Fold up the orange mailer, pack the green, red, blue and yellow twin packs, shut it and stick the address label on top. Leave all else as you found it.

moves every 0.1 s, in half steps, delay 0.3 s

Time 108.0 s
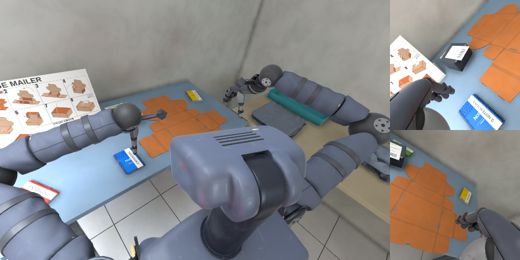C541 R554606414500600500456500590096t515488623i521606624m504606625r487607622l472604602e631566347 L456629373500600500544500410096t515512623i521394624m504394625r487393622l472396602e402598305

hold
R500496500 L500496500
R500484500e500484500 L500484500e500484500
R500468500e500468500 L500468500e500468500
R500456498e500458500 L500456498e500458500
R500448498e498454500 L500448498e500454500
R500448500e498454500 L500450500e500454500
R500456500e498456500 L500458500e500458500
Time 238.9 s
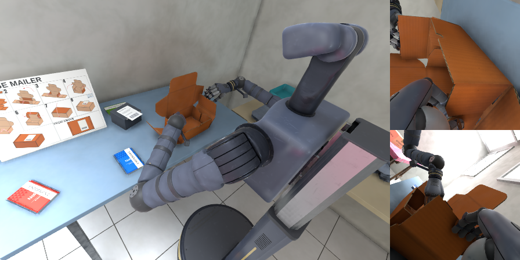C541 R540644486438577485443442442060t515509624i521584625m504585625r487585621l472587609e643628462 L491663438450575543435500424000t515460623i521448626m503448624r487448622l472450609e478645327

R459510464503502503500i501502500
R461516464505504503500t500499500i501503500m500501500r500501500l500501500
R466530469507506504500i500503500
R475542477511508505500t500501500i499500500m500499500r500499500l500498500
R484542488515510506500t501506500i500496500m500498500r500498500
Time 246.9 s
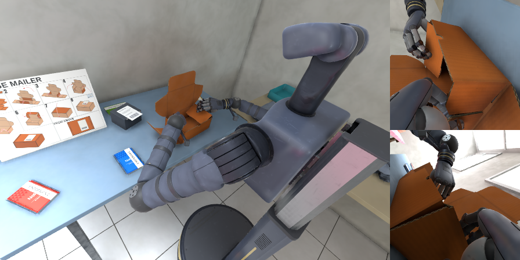C541 R529660476422562509444438445039t515525624i521580626m504577625r487572622l473574609e646642448 L491663438451576543435501424000t515460624i521449625m504448625r487447622l472450609e478645327

R486530489537502468500t500502500i502496500
R492536492538502470500t500507499i502494500m501497499r500499500
R496542493538502470500
R495548495537500468500t500507499
R498552500529500472500
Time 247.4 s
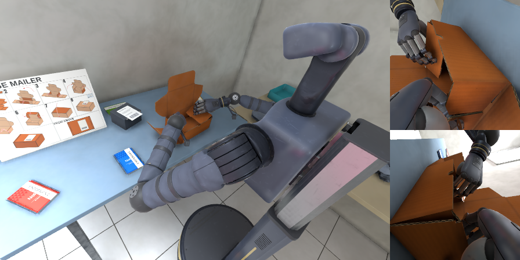C541 R526660473438572533432473432043t515522624i518583625m503577625r487573622l473575609e648631458 L491663438451576543435501424000t515460624i521449625m504448625r487447622l472450609e478645327

R503554507520502476500 L502520500495500497500
R505554512 L502520500
R506554516
R508556518503502480500
R509556521
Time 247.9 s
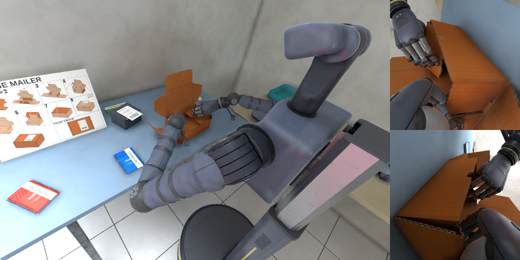C541 R525660471446567551430497429048t518518625i514586624m502577624r487572622l473575609e645629461 L491663438451576543435501424000t514460624i521449625m504447625r487447622l472450609e478645327

R509556523
R511556523
R509558523
R509560523 Lt510467483
hold
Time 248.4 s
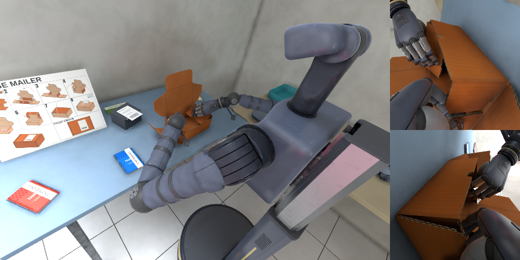C541 R525660472445567550430497428048t518520625i514588624m502579624r487572622l473575609e645629461 L491663437451576543435501424000t514460624i521449625m504447625r487447622l472450609e478645327

hold
R508570520
R509580521
R509588523
R494508509498500500500 L494508509498500500500
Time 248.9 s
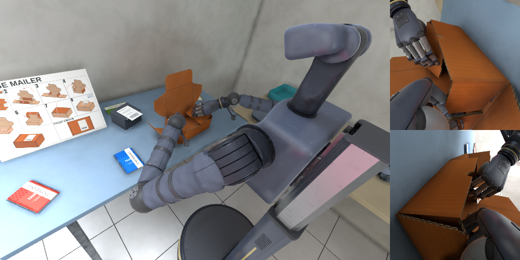C541 R525660472445567550431497428048t517521625i514589624m502580624r487572622l473575609e645628461 L491663437451576543435501424000t514461624i521449625m504447625r487447622l472450609e477645327

hold
hold
R503514505t497511498m500497500 L498508500
hold
hold
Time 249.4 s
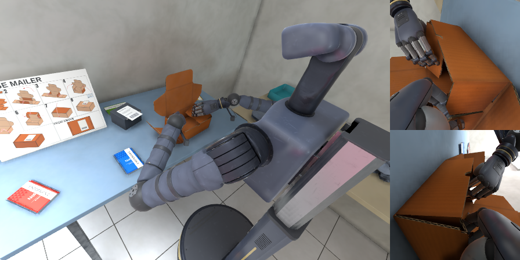C541 R524660473441565548431491428047t518520625i518587625m504577625r487572622l473575609e647629461 L490663439450575543434500424000t516461624i521449625m504448625r487448622l472450609e477645327

L504514499497500497500
L510520494495500495500
hold
hold
hold
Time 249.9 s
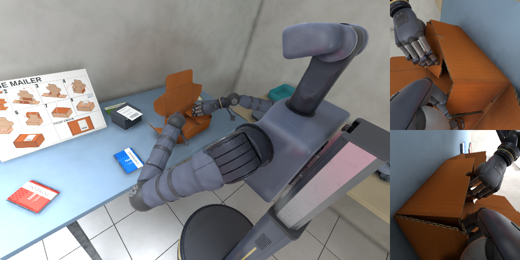C541 R524660473442565549431493428047t518520625i517587625m503577625r487572622l473575609e646629461 L490663438450575543435500424000t515461624i521449625m504448625r487447622l472450609e477645327

Rt499506499i502494500m500499500
Rt500499500i500499500m500499500
Rt500498500i500502500m500502500r500502500l500502500
Rt500497500i500503500m500503500r500503500l500503500
Rr500503500l500503500
hold
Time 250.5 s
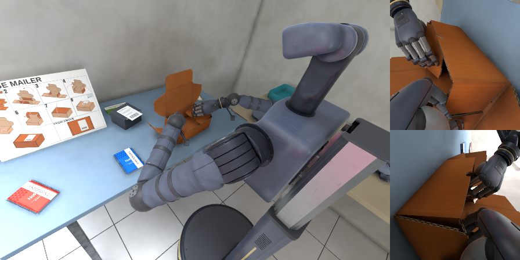C541 R525660473442565549431493428049t518519625i516588625m502577625r487573622l473575609e646628461 L490663438451576543435501424000t515461624i521449625m504448625r487447622l472450609e477645327

R499508504494500499500t500498500i502502501m501502500r500502500l500502500
R497500503481498502500
R497492505472498506500i503501501
R497486505471498510500i502499500
R495484503476498505500t497497500i504493500m501500501r500505500l499505500 L505520495
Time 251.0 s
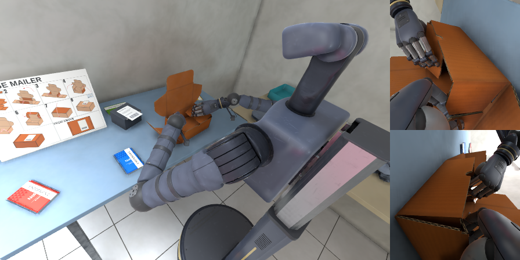C541 R525661473442567547431491428056t518516625i516593625m503581625r487576622l473579609e646628461 L490663438451576543435501424000t515461624i521449625m504448625r487447622l472450609e477645327

R492486500486498499500i503490500
R491492496496498491500t497503499i502502500m501500500r500504500l500504500
R492498492506498485500t499510499i500503500m500498499
R491498494510498486500t500516498i500500501m500497499
R493500494507498489500t501521497i500494500m500496499
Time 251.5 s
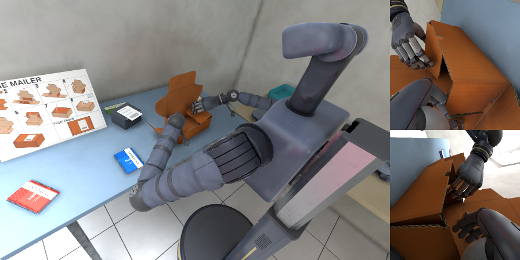C541 R523657472439573532433474430057t516512625i521585626m504582626r487581622l472584609e645627462 L490663438451576543435501424000t515461624i521449625m504448625r487448622l472450609e477645327

R493500494504500493500i500494500m500497500
Rm500497500r500499500l500498500 Lm501503499r500502499
Rt501494500i500495499m500503501r501500500l500499500
Rt501492501i500494500m500504501r500501500
Ri500495499r500501500l500501500
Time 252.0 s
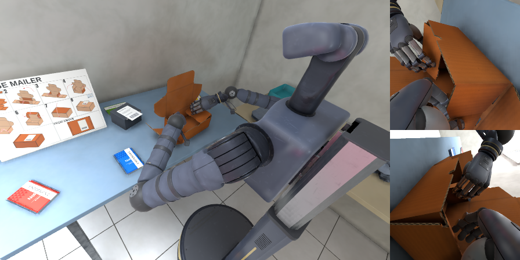C541 R523657472447577536431486429049t515518624i521586626m504578624r487582622l473584609e641625464 L491663438451576543435501424000t515461624i521449625m504449624r487449621l472450609e477645327

Rt500498500i500498500
Ri500501500
R498502501502498500500t499500500i500500501m500499500r500494500l500495500
R492502498503498497500t500509500i500495500m500497500r500493500l500493500
R489500495506498493500t500517499i500491499m500495499r500494500
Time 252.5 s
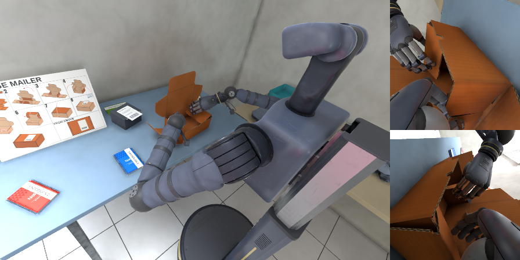C541 R522657471447577535431485429057t516508625i521580625m504581625r488582622l473584609e641625465 L491663438451576543435501424000t515461624i521449625m505448625r487448621l472450609e477645327

R489502493508496492500t501527496i500487497m500494498
R491504494508496492500t501531495i500488498m500494499
R491506494511498490500
R493508494513500489500t500532494i500485498m500496500r500497500l500497500
R493510494511500488500
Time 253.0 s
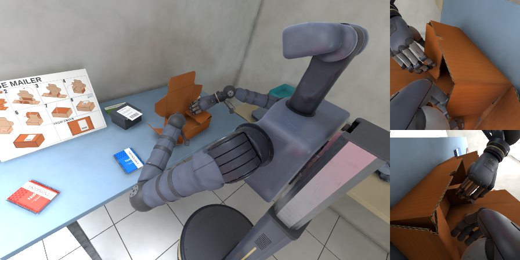C541 R521657471450577538432492427051t516510625i521576625m504575624r488575622l473577609e639625465 L491663438451576543435501424000t515461624i521449625m505448625r487449621l472450609e477645327

R495512497511500488500t500532494
R495514497509500488500
hold
R494512499506502491500t498530494i502485498
hold
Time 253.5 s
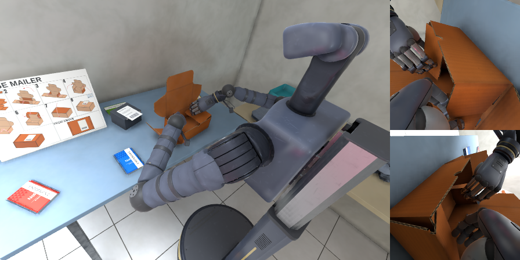C541 R521657471454577544433502426048t519510625i519577625m504571624r488572622l473575609e636624467 L491663438451576543435501424000t515461624i521449625m505448625r487449621l472450609e477645327

hold
R496510501500502500500t498529494i501486498
R500508502495502505500t497524496i501489499m500502500r500501500l499501500
R501504504490504506500t497513498i501496500m500506501r500505500l499504500 L502518499493500494500
R501500504488502507500t497504499i501501500m500508501r500507500l500507500 L500516500491500494500
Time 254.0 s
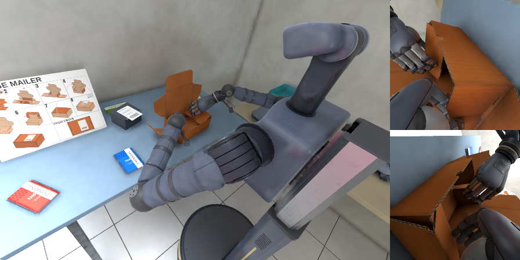C541 R521657471454577544433503425048t519511625i519577625m504570624r488572622l473575609e635624467 L491663438451576543435501424000t515461624i521449625m505448625r487449621l472450609e477645327

R503500505489502512500t498501500i502502500m500507501r500506500l500506500 L500516502492500492500
R505498505489502512500t498502500 L498516501492500492500
R504496507487502511500t498502500 L498514501491500494500
R504498507487502513500t498503500r500501500 L495514503493502494500
R506500508487500513500 L495514503495500495500
